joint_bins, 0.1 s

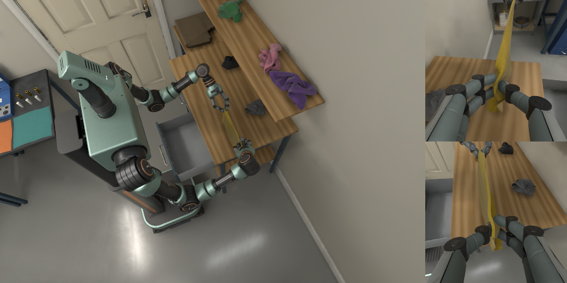R joints 18 13 98 59 -95 20, 541 -135 1023, 20 72 -66, 98 -15 14, 0, tips 0 -7 146, 12 5 147, -12 5 147. L joints 17 6 98 53 -95 19, 542 103 1013, 20 -72 -66, -98 -15 -14, 0, tips 0 10 146, 12 -7 147, -12 -5 147. Torso joints 807. Base. Camera 275 -607 2148, 11 43 -90, 93 -36 -6

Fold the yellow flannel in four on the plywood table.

122 129 131 129 131 127 0 128 128 128 128 128 128 128 128 128 122 128 131 128 130 126 0 128 128 128 128 128 128 128 128 128 128 128 128 128
